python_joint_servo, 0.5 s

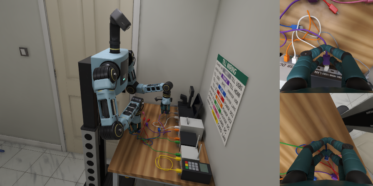R joints 15 29 -74 124 25 -104 -69, 204 -69 70, -5 -8 -100, -85 53 0, 0, tips 19 -1 131, 19 8 132, -19 5 132, -19 -5 132. L joints 4 13 -13 109 15 -110 -55, 402 206 98, 0 0 -100, -30 95 0, 0, tips 18 3 130, 19 -6 132, -19 -15 131, -19 15 131. Torso joints 870. Base. Camera 367 -1021 798, -13 90 -41, 98 17 6
right.servo_j([0.262, 0.515, -1.287, 2.171, 0.435, -1.817, -1.201])
right.gripper.move(0.000)
right.move_thumb(0.019, -0.001, 0.131)
right.move_index(0.019, 0.008, 0.132)
right.move_middle(-0.019, 0.005, 0.132)
right.move_ring(-0.019, -0.005, 0.132)
left.servo_j([0.072, 0.224, -0.233, 1.907, 0.253, -1.912, -0.958])
left.gripper.move(0.000)
left.move_thumb(0.018, 0.003, 0.130)
left.move_index(0.019, -0.006, 0.132)
left.move_middle(-0.019, -0.015, 0.131)
left.move_ring(-0.019, 0.015, 0.131)
torso.move(0.870)
base.move(0.000, 0.000, 0.000)

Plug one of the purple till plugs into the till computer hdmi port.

right.servo_j([0.263, 0.514, -1.287, 2.171, 0.435, -1.818, -1.201])
right.move_thumb(0.019, 0.028, 0.109)
right.move_index(0.019, -0.035, 0.096)
right.move_middle(-0.019, -0.036, 0.095)
right.move_ring(-0.019, 0.037, 0.095)
left.servo_j([0.065, 0.280, -0.210, 1.890, 0.300, -1.878, -1.052])
left.move_thumb(0.018, -0.024, 0.111)
left.move_index(0.019, 0.038, 0.094)
left.move_middle(-0.019, 0.027, 0.100)
left.move_ring(-0.019, -0.027, 0.100)
